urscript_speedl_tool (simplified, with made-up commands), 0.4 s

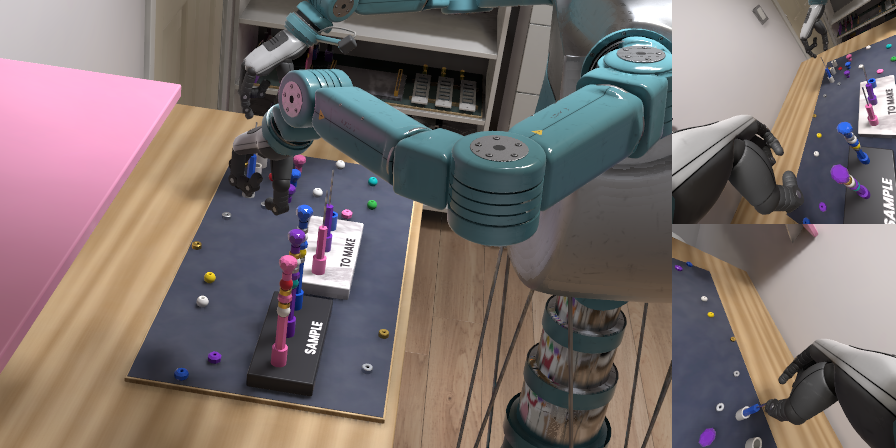R -45 762 1720, -3 100 1, -92 -3 -38, 16, tips 15 25 125, 15 69 125, 6 43 74. L -30 703 1284, 0 100 0, 68 0 -73, 16, tips 17 -25 106, 17 -69 107, 6 -44 74. Base. Camera 939, 5 49 87, 99 -10 0

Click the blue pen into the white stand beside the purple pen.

right: speedl(in_tool([-0.025, 0.004, 0.017, -0.01, -0.01, -0.01]), a=5)
right: rq_move(214)
right: set_thumb([0.000, 0.000, 0.000])
right: set_index([0.000, 0.000, 0.000])
right: set_middle([0.000, 0.000, 0.000])
left: speedl(in_tool([0.000, 0.000, 0.000, 0.00, 0.00, 0.00]), a=5)
left: rq_move(212)
left: set_thumb([0.000, 0.000, 0.000])
left: set_index([0.000, 0.000, 0.000])
left: set_middle([0.000, 0.000, 0.000])
set_base([0.000, 0.000, 0.000])
